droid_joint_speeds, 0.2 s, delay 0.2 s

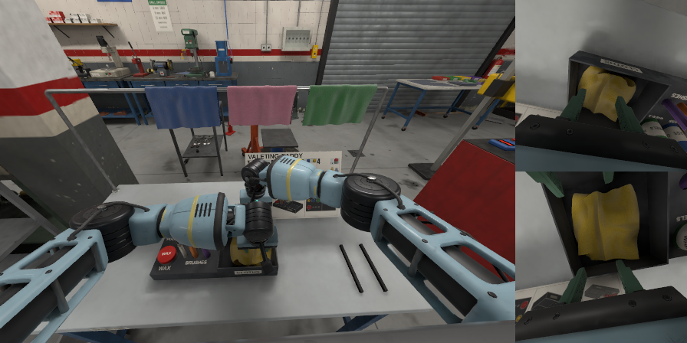R joints 86 4 -96 57 -93 80 -126, 515 -22 908, -7 -1 -100, 0 100 -1, 54. L joints 78 11 -93 100 58 -87 91, 386 -17 912, 20 0 -98, -1 100 0, 54. Torso joints 516. Base. Camera 99 -5 1454, 79 -4 -62, -5 -100 0

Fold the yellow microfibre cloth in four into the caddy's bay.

[-0.09, -0.05, -0.04, -0.10, -0.04, -0.08, -0.03, 0.60, -0.09, 0.03, -0.06, -0.06, -0.10, 0.10, -0.04, 0.55, 0.000, 0.000, 0.000, 0.00]
